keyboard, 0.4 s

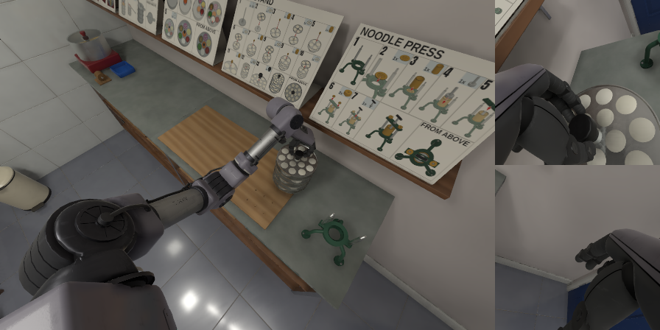R 478 567 -134, 7 99 -10, 89 -1 46, 96, tips 15 -12 123, 26 105 124, 5 106 125, -16 106 122, -40 102 103. L 206 608 453, -1 100 0, -100 -1 7, 34, tips 16 -23 124, 23 -73 125, 5 -72 125, -12 -41 57, -27 -39 52. Base. Head 56 57. Camera 850, 0 84 55, 100 0 0

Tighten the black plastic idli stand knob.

L> q48 z3 thumb 0 1 0 middle 0 -1 0 ring 0 2 7 little 0 1 6
